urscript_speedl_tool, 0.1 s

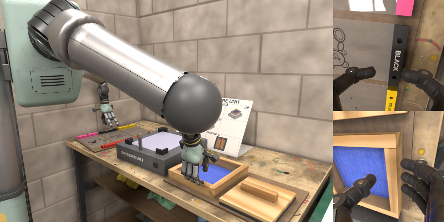R 111 392 768, 22 92 31, -65 38 -65, 37, tips 0 -28 145, 23 27 146, 0 27 146, -23 27 146. L -404 416 1530, 8 99 -8, -64 11 76, 35, tips 0 27 129, 23 -100 131, 0 -26 130, -23 -100 131. Base. Camera 477, 0 21 98, 100 2 0

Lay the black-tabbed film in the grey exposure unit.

speedl(in_tool([0.000, 0.000, 0.000, 0.00, 0.00, 0.00]), a=5) # right
rq_move(180) # right
set_thumb([0.000, 0.000, 0.000]) # right
set_index([0.000, 0.000, 0.000]) # right
set_middle([0.000, 0.000, 0.000]) # right
set_ring([0.000, 0.000, 0.000]) # right
speedl(in_tool([0.001, 0.023, 0.053, -0.02, 0.02, 0.04]), a=5) # left
rq_move(183) # left
set_thumb([0.000, 0.000, 0.000]) # left
set_index([0.000, 0.000, 0.000]) # left
set_middle([0.000, 0.000, 0.000]) # left
set_ring([0.000, 0.000, 0.000]) # left
set_base([0.000, 0.000, 0.00])
